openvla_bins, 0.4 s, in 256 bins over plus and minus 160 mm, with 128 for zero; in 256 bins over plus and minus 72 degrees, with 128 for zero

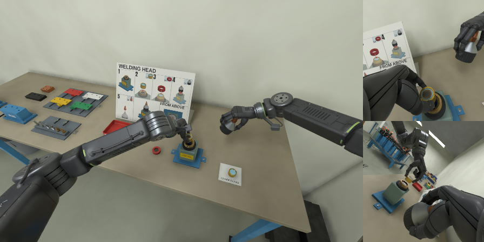R 197 21 628, -40 60 69, -90 -38 -18, 45, tips 13 8 105, 20 66 105, 6 66 106, -9 36 47, -18 35 42. L 25 59 597, 43 66 62, -7 70 -71, 16, tips 13 -18 104, 13 -56 106, 5 -36 57, -8 -34 51, -17 -33 46. Base. Head -6 45. Camera 604, 0 -70 -71

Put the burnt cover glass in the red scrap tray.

128 128 128 128 128 128 96 127 128 128 128 128 128 128 128 128 128 128 128 128 128 128 67 117 151 128 119 119 3 128 128 128 128 128 128 128 128 127 128 128 127 128 128 127 128 128 128 128 128
